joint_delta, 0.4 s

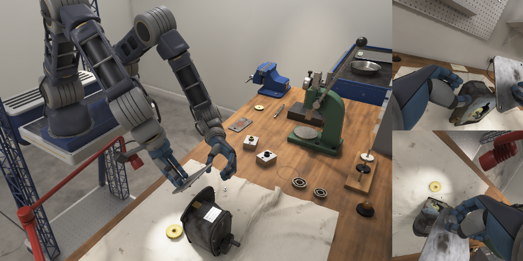R joints 16 32 0 94 -149 -47 -12, 764 -230 196, 76 -1 -65, -55 52 -65, 17, tips 13 24 104, 19 54 106, 3 54 104, -10 48 102. L joints -19 49 -13 104 139 59 -78, 800 -108 159, 13 -93 -34, -99 -13 -4, 28, tips 12 -19 105, 17 -59 106, 4 -60 105, -10 -60 102. Torso joints 626. Camera 1123 -674 704, -48 70 -54, 83 56 -1

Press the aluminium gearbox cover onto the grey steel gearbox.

R500499500500501500501485t502526490i498482493m501492497r500501500 L496505500498513500491500t500501500i500500500m500500499r500500500
